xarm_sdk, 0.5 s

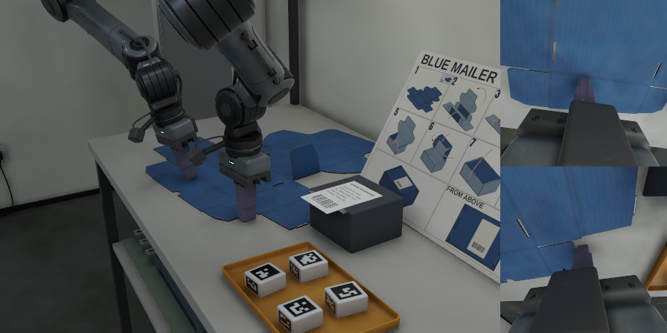R 301 -218 12, 0 -1 -100, 13 -99 1, 0. L 279 13 17, 22 -7 -97, 13 -99 10, 0. Base. Camera -127 -1113 511, 41 83 -38, 89 -46 -4
right.set_servo_cartesian([300.8, -218.4, 12.1, 179.4, 0.0, 7.3])
right.set_gripper_position(0)
left.set_servo_cartesian([279.5, 13.4, 17.3, 174.0, -12.0, 8.8])
left.set_gripper_position(0)
base.move(0.0, 0.0, 0.0)

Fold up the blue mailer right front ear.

right.set_servo_cartesian([299.5, -206.0, 30.4, 184.6, 0.4, 7.3])
right.set_gripper_position(3)
left.set_servo_cartesian([278.7, 14.1, 11.5, 174.0, -12.0, 8.8])
